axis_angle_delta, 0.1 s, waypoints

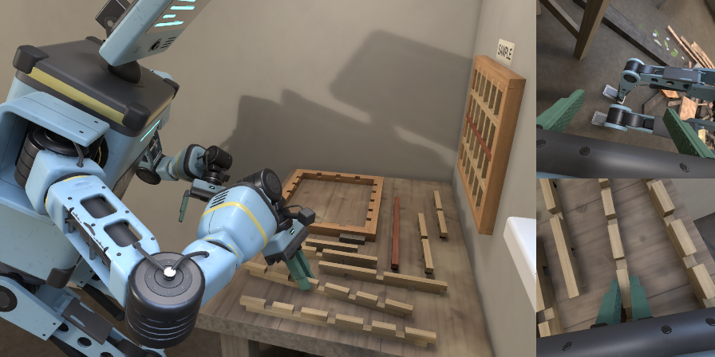R 515 -238 800, 44 -23 -87, -47 -88 0, 13. L 247 146 729, -21 -67 -71, -91 -12 39, 110. Camera 436 -908 1300, 1 92 -38, 100 -2 -2

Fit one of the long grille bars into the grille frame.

right position: 0.2 0.8 3.2; rotation: 0.00 -0.99 0.11 0.5; gripper: 0.0
left position: 0.0 0.0 0.0; rotation: -0.24 -0.81 0.53 0.9
